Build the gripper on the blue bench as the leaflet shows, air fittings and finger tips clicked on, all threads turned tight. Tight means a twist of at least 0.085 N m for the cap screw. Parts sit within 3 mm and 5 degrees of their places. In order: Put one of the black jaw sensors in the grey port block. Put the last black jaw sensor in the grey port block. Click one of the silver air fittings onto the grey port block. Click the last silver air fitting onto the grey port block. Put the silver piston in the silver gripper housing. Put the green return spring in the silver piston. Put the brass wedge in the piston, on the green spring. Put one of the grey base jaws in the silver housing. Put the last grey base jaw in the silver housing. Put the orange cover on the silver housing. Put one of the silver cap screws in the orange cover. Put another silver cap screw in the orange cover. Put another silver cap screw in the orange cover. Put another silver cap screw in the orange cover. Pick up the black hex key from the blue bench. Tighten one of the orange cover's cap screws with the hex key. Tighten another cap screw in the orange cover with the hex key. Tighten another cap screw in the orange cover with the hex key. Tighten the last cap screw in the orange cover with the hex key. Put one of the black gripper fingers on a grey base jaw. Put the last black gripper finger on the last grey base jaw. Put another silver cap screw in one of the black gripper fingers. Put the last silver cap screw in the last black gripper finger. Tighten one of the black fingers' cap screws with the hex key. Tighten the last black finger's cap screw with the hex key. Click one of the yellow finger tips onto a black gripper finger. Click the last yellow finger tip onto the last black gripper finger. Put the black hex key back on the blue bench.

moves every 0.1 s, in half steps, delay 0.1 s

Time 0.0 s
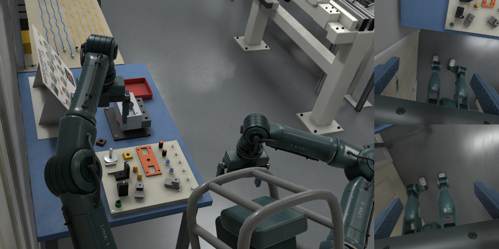C541 R562724448500600501597500525110e635681434 L466685456500600500597500525110e463655385

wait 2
B500499501
B501497502
B502496503
B502495504
B502494505
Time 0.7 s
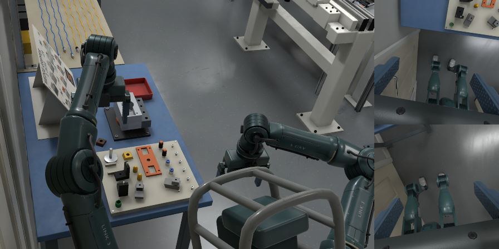C541 R562724448500600501597500526110e635681435 L466685456500600500597500525110e464655385

B503493506
B503491506
B504490507
B504489509
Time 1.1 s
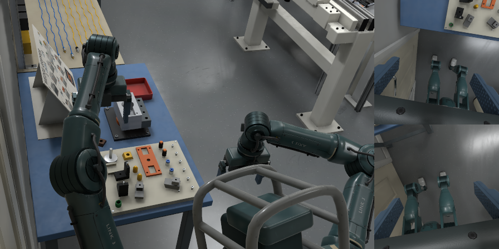C541 R563724450500600501596500527110e637681439 L467685456500600500596500527110e466655385

B505488510
B505487510
B506485511
B506484512
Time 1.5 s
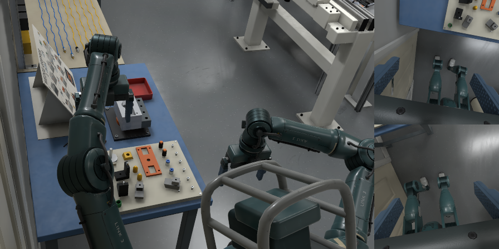C541 R564724454500600501595500530110e638681444 L468685457500600500596500530110e469655386

B506483513
B507482514
B508481515
B508480516
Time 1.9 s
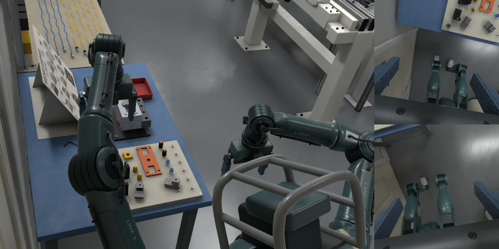C541 R566724459500600501594500534110e641681452 L470685458500600500594500533110e474655388

B508479517
B508478517
B509477518
B510476519
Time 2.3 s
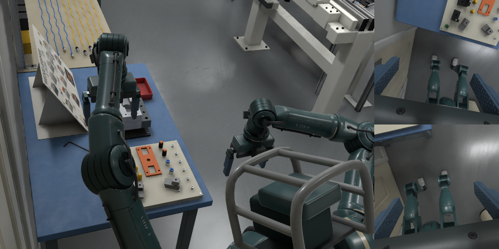C541 R568724465500600501592500539110e643681463 L472685460500600500592500538110e480655389

B510475520
B510474520
B510473521
B511472522
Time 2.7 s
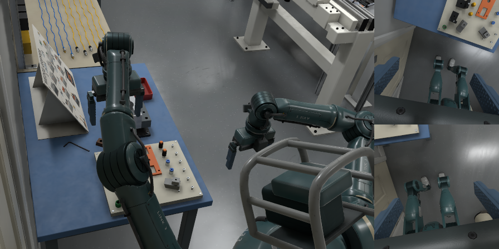C541 R571724473499600501590500544110e645681475 L475685462500600500590500544110e487655392

B512471523
B512470523
B512470524
B512469524
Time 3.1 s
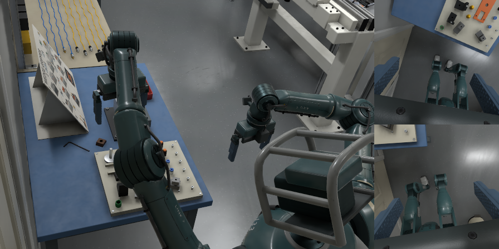C541 R572724483499600501586500550110e647681490 L478685465500600500587500550110e495655396

B513468525
B513467525
B514466526
B514466527
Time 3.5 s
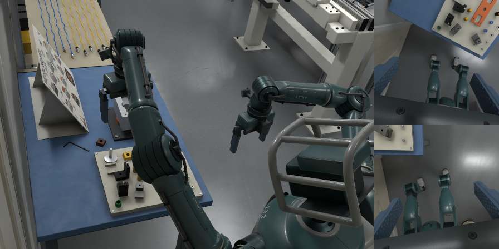C541 R574724493499600501582500557110e647681505 L481685468500600500583500556110e503655400

B514466528
B514465528
B514464528
B515463529
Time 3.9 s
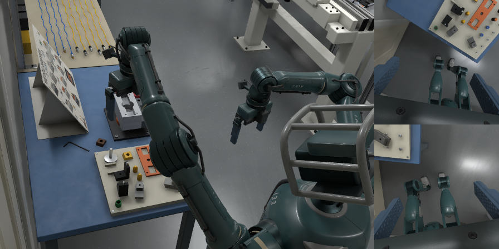C541 R574724504499600501577500564110e646681523 L483685471500600500578500563110e511655406

B515463529
B515463529
B515463529
B515462530
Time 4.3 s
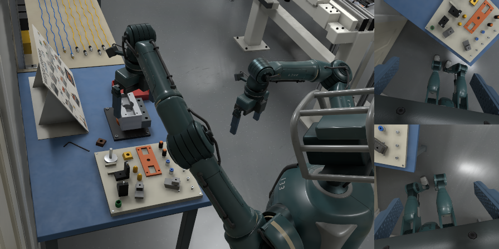C541 R573724516499600500571500570110e644681542 L486685476500600500571500570110e520655413

B516461531
B516461530
B516460531
B516460531
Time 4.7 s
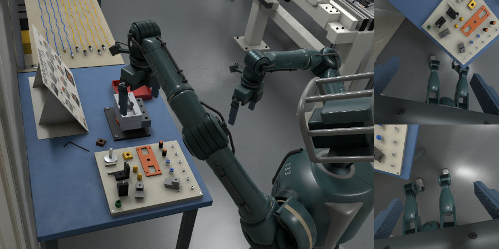C541 R572724529499600500564500577110e639681560 L489685480500600500565500576110e528655421

B516460532
B516461531
B516461531
B516460531
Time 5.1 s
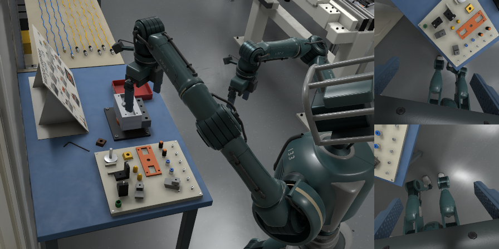C541 R569724542499600500556500583110e633681579 L491685485500600500557500582110e536655430

B516459532
B517459532
B517459532
B516460532
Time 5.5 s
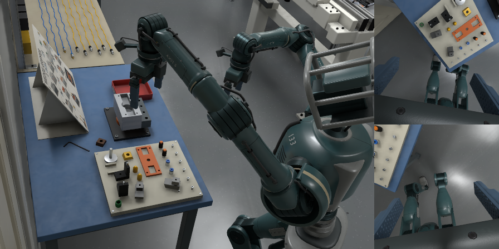C541 R565724554499600500548500588110e625681598 L493685490500600500549500587110e542655439

B516460532
B516460531
B517460531
B516460531
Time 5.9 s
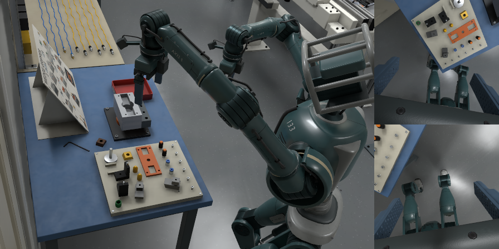C541 R559724566499600500539500592110e615681616 L494685495500600500540500592110e548655450

B516460532
B516461531
B516461531
B516461531
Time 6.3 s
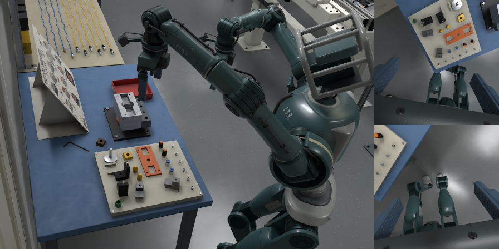C541 R553724577499600500530500595110e603681632 L494685500500600500531500595110e553655460

B516461530
B515462529
B515462529
B515463530
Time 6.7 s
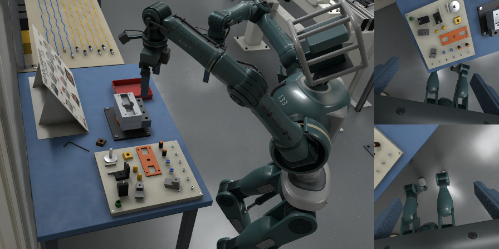C541 R545724588499600500521500598110e590681647 L494685506500600500522500598110e556655471

B515464529
B515464529
B514464528
B514465527
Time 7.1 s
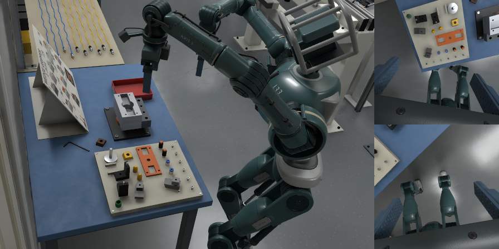C541 R537724596499600500512500599110e577681660 L494685510500600500513500599110e559655482

B514465527
B513466527
B513467526
B513467525
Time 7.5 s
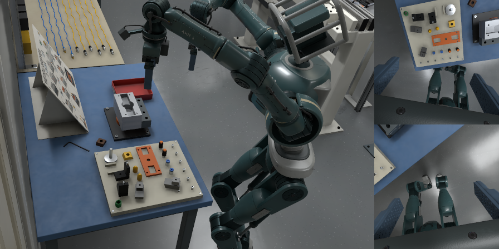C541 R529724604499600500504500600110e563681671 L493685515500600500505500600110e560655492

B513468524
B512469524
B512471524
B512471523
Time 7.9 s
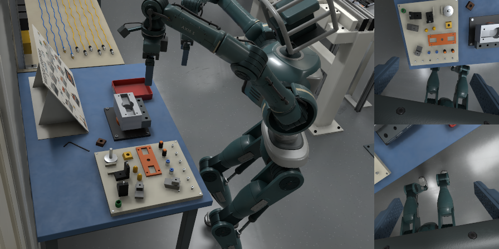C541 R521724611499600500496500600110e550681680 L492685520500600500497500600110e561655502

B511472522
B511472522
B511473521
B510474520
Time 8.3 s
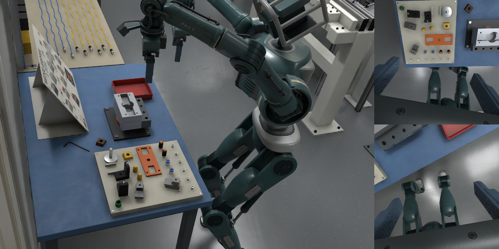C541 R513724616499600500489500599110e538681687 L491685523500600500490500599110e561655510

B509475519
B509476519
B509478518
B509479517
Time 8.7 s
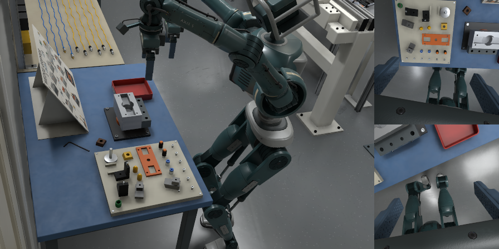C541 R507724621499600500483500599110e526681693 L490685526500600500484500599110e560655517

B508479516
B507480515
B507481515
B507483514
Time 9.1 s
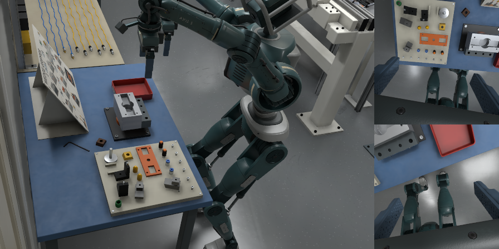C541 R501724624499600500478500598110e517681697 L489685528500600500479500598110e559655523

B507484512
B506485511
B505486511
B505487511
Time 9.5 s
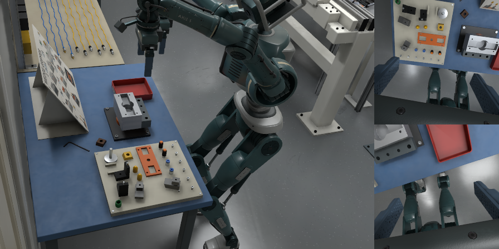C541 R496724626499600500475500597110e509681700 L487685530500600500475500597110e558655528

B504488509
B504490508
B504491507
B503492506
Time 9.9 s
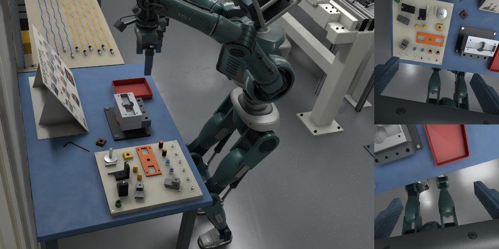C541 R492724628499600500472500596110e503681702 L487685532500600500472500596110e558655531

B502493505
B502494505
B502496504
B501497502
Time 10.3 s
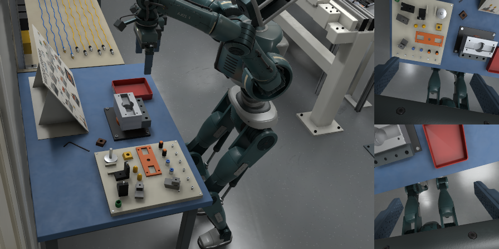C541 R490724629499600499470500595110e500681703 L486685533500600500471500596110e557655533

B501498501
hold
hold
hold
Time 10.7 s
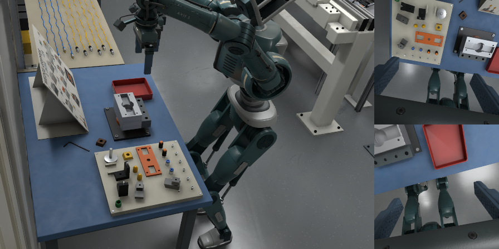C541 R489724629499600499470500595110e499681703 L486685533500600500470500595110e557655534

hold
hold
B501500500
B509504504
B522511509
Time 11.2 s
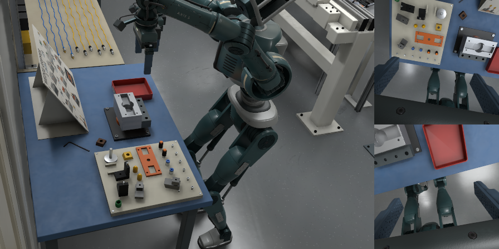C541 R489724629499600499470500595110e499681703 L486685533500600500470500595110e557655534

B534516513
B536517513
B528513511
B513506505
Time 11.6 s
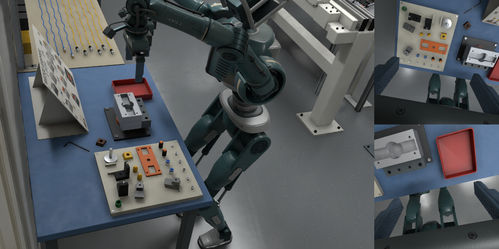C541 R479724615499600500466500594110e486681690 L479686519500600500467500594110e550655523

hold
hold
hold
hold
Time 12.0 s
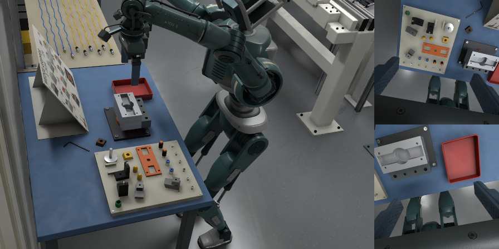C541 R477723613499600499466500594110e483681687 L478685517500600500466500594110e548655520

hold
hold
R500486504 L501486502
R497474511500498500500 L504480503500502500500e495506498
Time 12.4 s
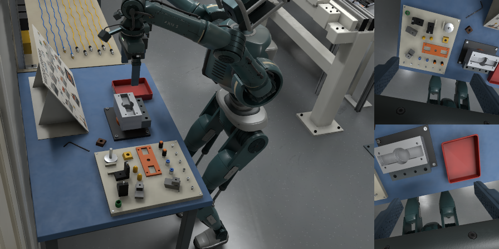C541 R477724613499600499466500594110e483681687 L478685516500600500466500594110e548655521

R489484531500494500500 L513502511500508500500e511506478
R481506555500490500460 L521532519500516500460e531504459
R472530577500486500460 L529564530500522500460
R466548592500484500460 L537592537500526500460
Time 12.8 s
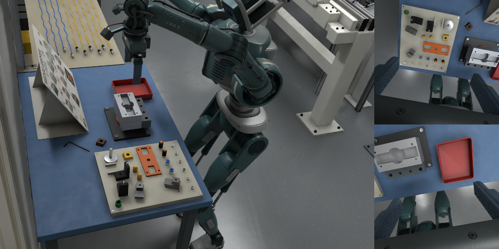C541 R474721619499600499462500592105e485682693 L480686518500600500472500596107e551656516

R464556597500482500460 L540608538500528500460
R466558596500482500460e539546576 L540612538502528499460e528536445
R465562594501482502460e545544569 L541614540502528499460
R466566592501482502460e545546560 L540616538500528500460
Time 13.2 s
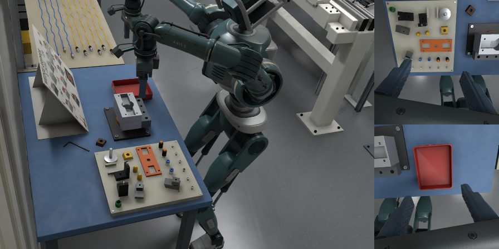C541 R467733641500600499450501586069e492694711 L488709527500600500493500600071e560661504

R471568580500486500464e540540547 L540616538500528500466
R477566561500490500500e534530536 L540616538502528499500
R487554536501494502500 L541618535501528497500
R494536514 L538616534499528498500e478546480
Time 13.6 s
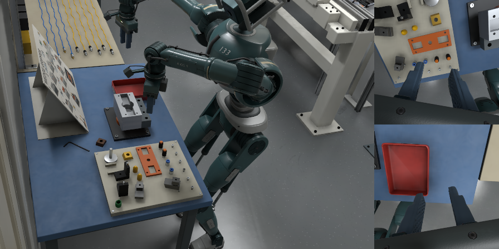C541 R460748658499600499440501580033e501702722 L497735535500600500514500599035e561668497

R497518504 L538618534500526500500e473556478
R499506498 L535616534501524502500e469552487
L531608529500522500500e463552494
L525600523502518499500e465560493
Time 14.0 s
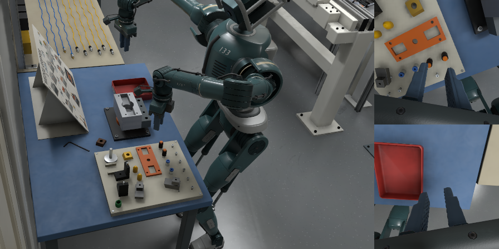C541 R459753660499600499439500580024e502704723 L506761543500600499534501594028e555678494

L514574513502510499500e477548494
L505546504500504500500
L500522500
hold
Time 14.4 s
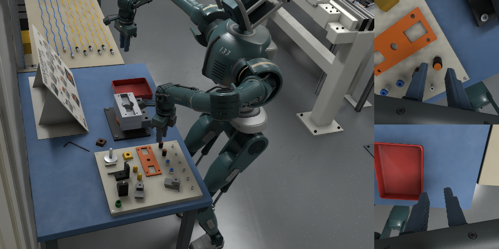C541 R460753660499600499439500580024e502704723 L509778546501600500542500591028e549688493

hold
hold
L503498501
L505502502
L504512503
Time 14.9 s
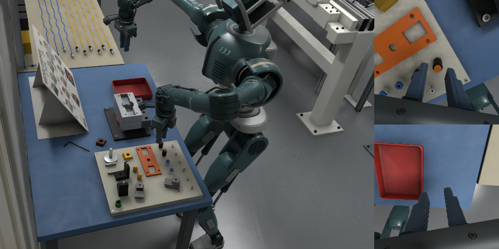C541 R460753660499600499439500580024e502704723 L509778546501600500542500591028e549689493

L503522501e495520496
L500526500e497532490
L500524500e496530493
L500518500e496518497
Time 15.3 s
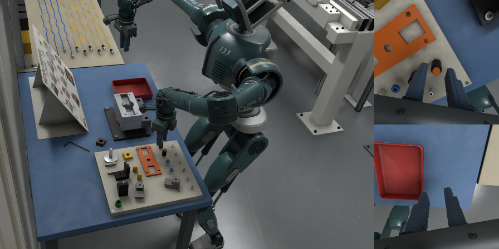C541 R459753660498600499439500580024e502704723 L510782547501600500542500591028e548693492

L500510500501500502472e498506501
hold
L500500500
hold
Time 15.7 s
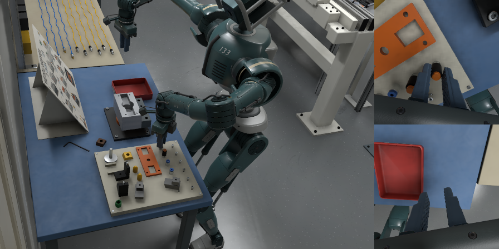C541 R460753660499600499439500580024e502704723 L510785547500600500542500591016e548695492

hold
hold
L500484500
L500464500
L496448506500498500500
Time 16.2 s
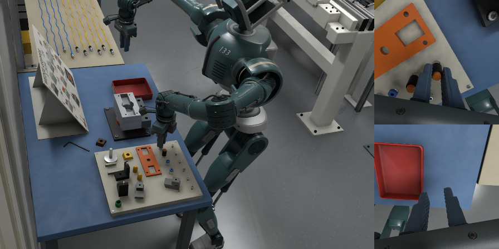C541 R459753660499600499439500580024e502704723 L510784547500600500542500591015e548694492

L493442517500494500500
L476444549500482500500
L461452581499468498500e436466560
L453462601499460498500e422468581
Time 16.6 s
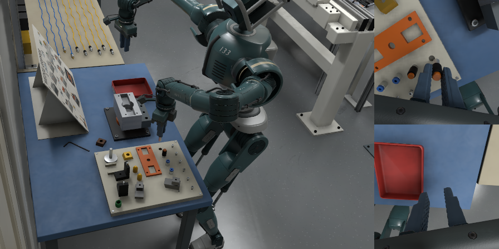C541 R460753660498600499439500580024e502704723 L507772552499600500536500593015e547689494

L449470610501458502500e424478589
L449476614501456502500e430486595
L449480614501456502500e437490600
L446484613501456502500e445496603
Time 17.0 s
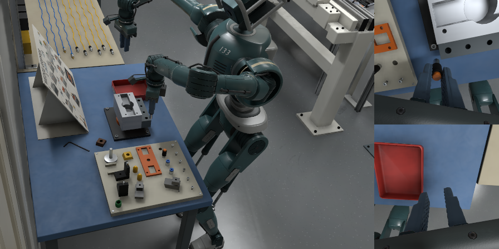C541 R460753660498600499439500580024e502704723 L496764575500600499505501600015e530683514

L447490611501458502500e455500604
L456504594501464502500
L467518571501472502500
L480528540503484501500
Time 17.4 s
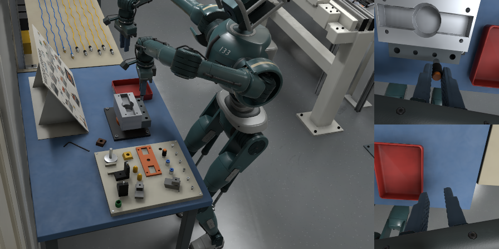C541 R460753660499600499439500580024e502704723 L486763599501600499474501596015e519683537

L490530512501494502500
L496520500501498502500
hold
hold
